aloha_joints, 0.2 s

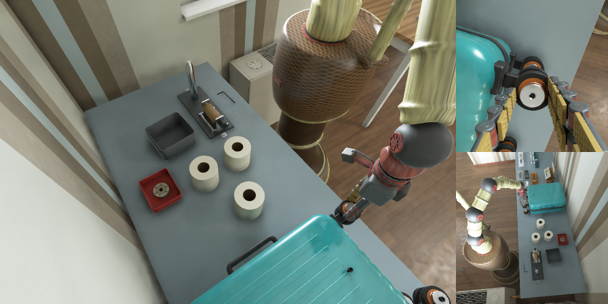R joints -68 33 24 80 0 43 -56, 278 600 207, 0 -1 -100, -83 -56 0, 42. Torso joints 321. Base. Camera 652 736 828, -17 -54 -83, -95 32 -2
[-1.180, 0.579, 0.424, 1.396, -0.005, 0.742, -0.976, 0.32, 0.321, 0.000, 0.000, 0.000]

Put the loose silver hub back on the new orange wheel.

[-1.179, 0.554, 0.411, 1.400, -0.004, 0.775, -0.996, 0.32, 0.321, 0.000, 0.000, 0.000]
